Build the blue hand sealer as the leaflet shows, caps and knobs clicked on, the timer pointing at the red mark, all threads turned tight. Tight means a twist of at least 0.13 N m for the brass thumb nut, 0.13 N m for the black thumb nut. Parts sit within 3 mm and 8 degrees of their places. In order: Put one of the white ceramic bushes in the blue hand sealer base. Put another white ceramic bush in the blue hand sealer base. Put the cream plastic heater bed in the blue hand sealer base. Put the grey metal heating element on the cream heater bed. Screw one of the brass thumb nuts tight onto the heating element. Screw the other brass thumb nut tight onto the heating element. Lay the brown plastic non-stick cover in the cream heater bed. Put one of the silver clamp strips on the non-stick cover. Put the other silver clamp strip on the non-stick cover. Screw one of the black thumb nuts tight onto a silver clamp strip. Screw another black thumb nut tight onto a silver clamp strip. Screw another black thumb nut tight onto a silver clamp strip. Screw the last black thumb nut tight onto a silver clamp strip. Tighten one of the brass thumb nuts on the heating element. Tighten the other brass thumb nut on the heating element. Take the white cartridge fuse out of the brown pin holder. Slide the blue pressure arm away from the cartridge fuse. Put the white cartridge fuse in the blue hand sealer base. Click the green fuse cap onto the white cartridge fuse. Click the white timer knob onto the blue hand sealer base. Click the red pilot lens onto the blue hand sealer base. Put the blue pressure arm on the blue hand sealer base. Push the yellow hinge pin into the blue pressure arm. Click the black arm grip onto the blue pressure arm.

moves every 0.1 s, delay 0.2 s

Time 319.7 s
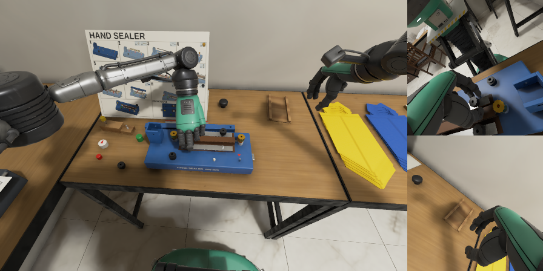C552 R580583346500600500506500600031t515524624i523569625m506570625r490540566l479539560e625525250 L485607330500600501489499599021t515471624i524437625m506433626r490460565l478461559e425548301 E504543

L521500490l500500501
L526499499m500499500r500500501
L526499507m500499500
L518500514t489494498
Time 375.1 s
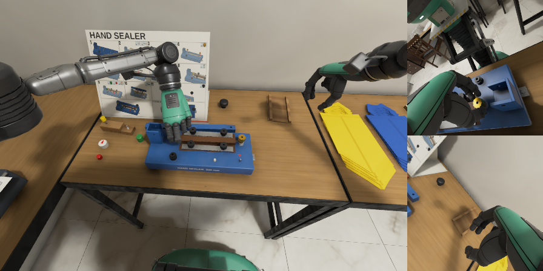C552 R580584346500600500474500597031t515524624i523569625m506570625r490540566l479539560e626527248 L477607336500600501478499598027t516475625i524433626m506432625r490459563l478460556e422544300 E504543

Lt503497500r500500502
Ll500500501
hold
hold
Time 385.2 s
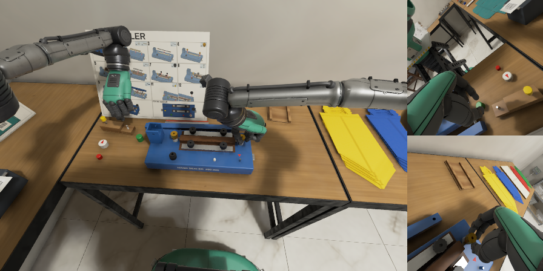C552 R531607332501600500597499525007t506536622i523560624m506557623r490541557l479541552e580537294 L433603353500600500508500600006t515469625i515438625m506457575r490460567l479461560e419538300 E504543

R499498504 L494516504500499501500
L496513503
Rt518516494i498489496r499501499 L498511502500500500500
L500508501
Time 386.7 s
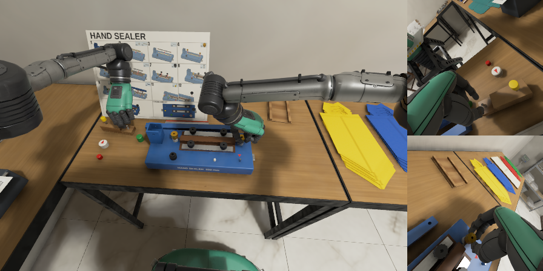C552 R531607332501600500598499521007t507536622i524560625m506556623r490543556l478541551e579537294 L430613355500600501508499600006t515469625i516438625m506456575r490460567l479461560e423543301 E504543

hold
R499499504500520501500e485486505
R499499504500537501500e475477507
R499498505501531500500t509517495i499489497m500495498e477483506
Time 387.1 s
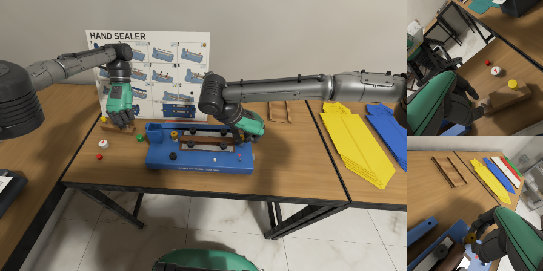C552 R531607332501600500598499519007t507536622i523560625m506556623r490543556l478541551e577535295 L430613355500600501508499600006t515469625i516438625m506456575r490460567l479461560e423543302 E504543

R499498507
hold
R500498506500501501500
Rt511509498i499491497m500498500
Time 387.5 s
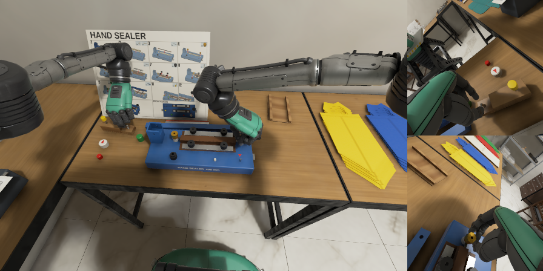C552 R530607331501600500599499486002t505540621i524560625m506554622r490543556l478541551e572531296 L430613355500600501508499600006t515469625i516438625m506456575r490460567l479461560e423543302 E504543

Rt511506499i499493498m500499500
Rt511504500i499494498m500500501
Rt511501501i499497499m500503501r500499502l500500501
R500499506t510493502i499503500m500509502r500498506l501498505e498492500
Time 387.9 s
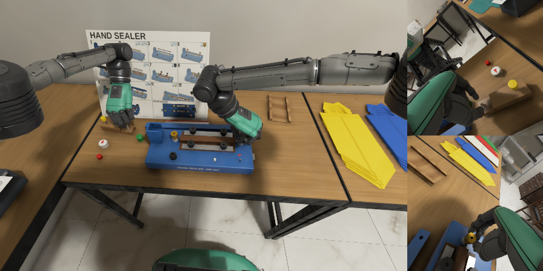C552 R530607331501600500599499485004t505539622i524560625m506554623r490543556l478541551e572531296 L430613355500600501508499600006t515469625i516438625m506456575r490460567l479461560e423543302 E504543

Rt510488503i500507500m500512502e496490500
Rt510490502i500507500m500510501r500499507l501498506
Rt507494501
Rt502497500r500499503l500500502
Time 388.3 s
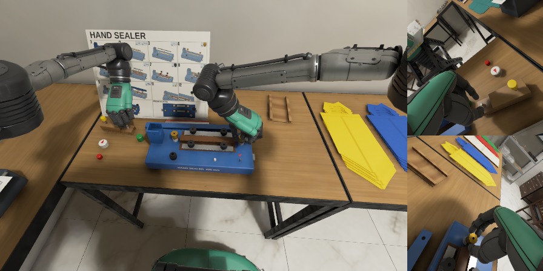C552 R530607333501600500599499485023t514527625i524566625m506566625r490541563l479539557e571528296 L430613354500600500508500600006t515469625i516438625m506456575r490460567l479461560e424543301 E504543

Rt500499500l500500501
Rt499501500r500500501
hold
Ri500499500
hold
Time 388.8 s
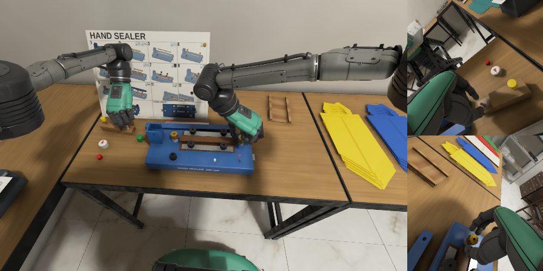C552 R530607333501600500599500485027t516526625i524568625m506568625r490540566l479539559e571528296 L430613354500600500508500600006t515469625i516438625m506456575r490460567l479461560e424543301 E504543

hold
R500499499500481500500e505489498
R500499499500461500500
R500499499500452500500
R500499500500452500500e522483491
R500500499501452500500
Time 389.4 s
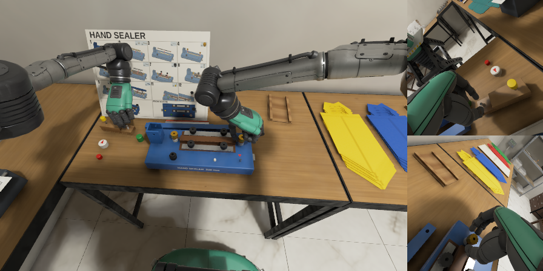C552 R530607332500600500598500520027t516526625i524567625m506568625r490540566l479539559e576523294 L430613354500600500508500600006t515469625i516438625m506456575r490460567l479461560e424543301 E504543

R500500499501452500500e527482486
R500500499500452500500
R500499499500452500500t499504500i500497500m500498500
R501500499500452500500t499506500i500495500m500495500e542505477
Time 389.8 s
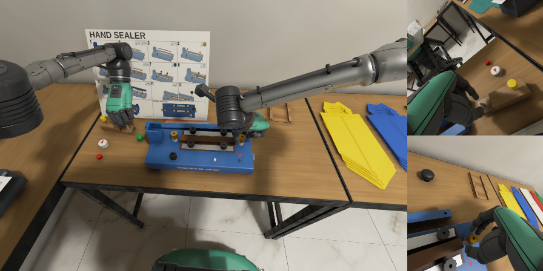C552 R530607333500600501563499578027t516526625i524567625m506568625r490540566l479539559e586516289 L430613354500600500508500600006t515469625i516438625m506456575r490460567l479461560e423543301 E504543

R501499500500458501500t500506500i500494500e543516476
R501500500500490501500t500506500i500494500m500495500 Le500497501
R501500501500526501500t500500499i500499499m500495500
R499500501500545500500t501508497i499495498m500498499r500500499
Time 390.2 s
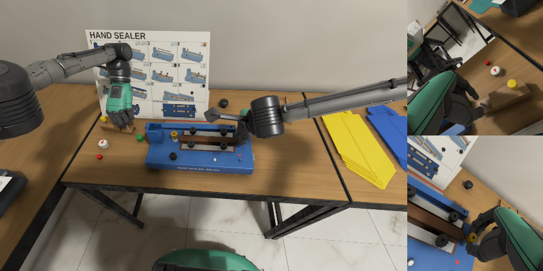C552 R530606332500600500507500600017t515530625i524563626m506563625r490540566l479539559e600519282 L430612354500600500508500600006t515469625i516438625m506456575r490460567l479461560e423543301 E504543

R499500501500548500500t503518494i498492497m500496497r500500497l501501498
R500499501500548500500t504524492i498490497m500493496e466513520
R501499501500549500500r500500497l501500497e465507517 L501499500
R501499501500549500500t508521493r500500497l500500497
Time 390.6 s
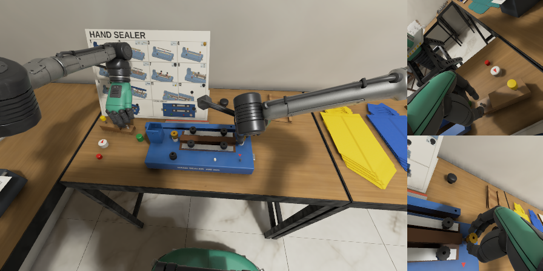C552 R530607332500600501561500579014t512532624i524561625m506561624r490540564l479539558e588524290 L430612354500600500508500600006t515469625i516438625m506456575r490460567l479461560e424542301 E504543

R500499502500546500500t510521493r500500497e472512511
R500499501499531499500t512521493m499493497r500500497l500500498
Rt514521493i498491497r500501497l500501498
R501499501500503500500
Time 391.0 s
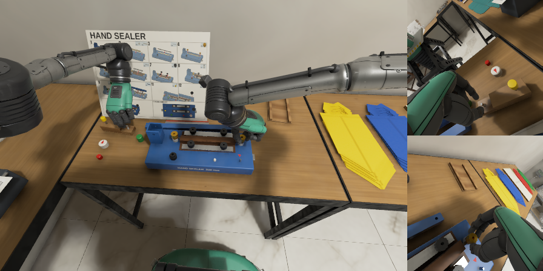C552 R530607332500600501597500524012t509533624i524560625m506560624r490540560l479539555e577529294 L430613355500600500508500600006t515469625i516438625m506456575r490460567l479461560e424542301 E504543

Rr500501497l500501498
R501499502500504500500
R501500502500522500500t513521492i498490496r500501498l500501498e490504503
R501500502500537500500e482502505
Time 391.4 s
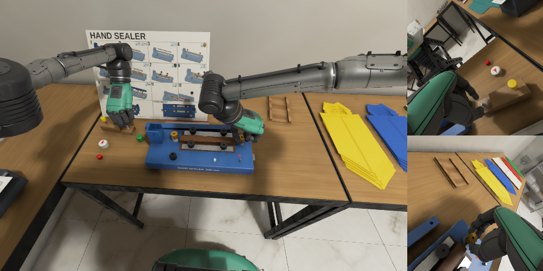C552 R530607332500600500597500522012t510533624i524560625m506559624r490541558l478541552e577529295 L430613355500600501508499600006t515469625i516438625m506456575r490460567l479461560e424542302 E504543

R501500502500530500500
Rt515521492i497489496m500496498r499501499
hold
hold
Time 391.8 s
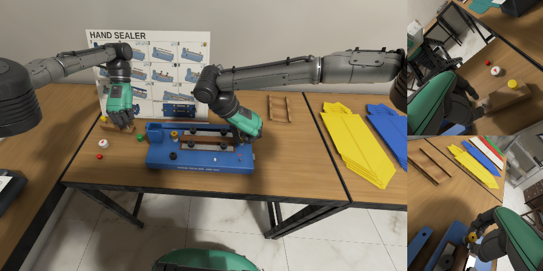C552 R530607332501600500599499487010t509534623i525561625m506558623r490542556l478541551e572530296 L430612354500600500508500600006t515469625i516438625m506456575r490460567l479461560e424542301 E504543

R502499503500502500500t513515495i498491497m500497499 L500502500
Rt504505499i499497499m500499500 L500505501
Rt500499500i500501500m500501500 L501508501
Ri500502500m500501500 L501508501
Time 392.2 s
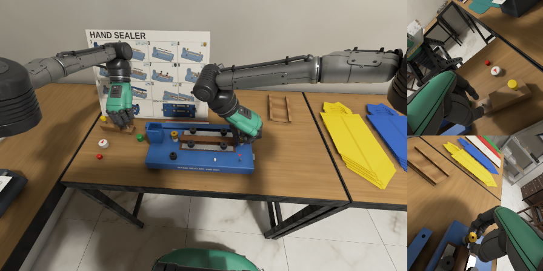C552 R530607332501600500599499486011t509534623i525561625m506559623r489542556l478541551e572530296 L430613354500600501508499600006t515469625i516438625m506456575r490460567l479461560e424543302 E504543

Rt502499500i500502500m500502500 L501507500
Rt502499500i500503500m500502500 L500505500
R501494501t504495500i500506500m500506500r500499502l500499501e500491499
R501487501500500500500t506493500i500506500m500509500e499485499
